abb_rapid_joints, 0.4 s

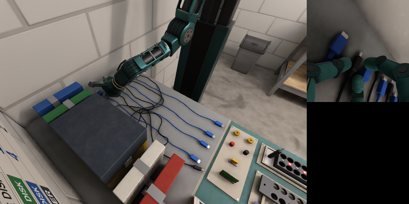R joints 14 11 69 -31 -49 151, 443 -247 22, -20 -73 -65, -92 -9 38, 23, tips 0 -20 152, 17 10 152, -17 10 152. Torso joints 771. Base. Camera 740 236 542, -53 -36 -77, -59 81 3
MoveAbsJ [13.7,11.4,69.0,-31.0,-48.6,150.6], vmax, fine, tool0;
g_MoveTo 23.0;
Set_thumb [0.0,-20.1,152.1];
Set_index [17.0,9.8,152.3];
Set_middle [-17.0,9.8,152.1];
Set_torso [771.1];
Set_base [0.0,0.0,0.0];

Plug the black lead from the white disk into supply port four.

MoveAbsJ [15.4,12.0,67.0,-30.5,-46.5,149.5], vmax, fine, tool0;
g_MoveTo 22.8;
Set_thumb [0.0,-19.3,152.2];
Set_index [16.5,10.1,152.6];
Set_middle [-16.5,9.5,152.5];
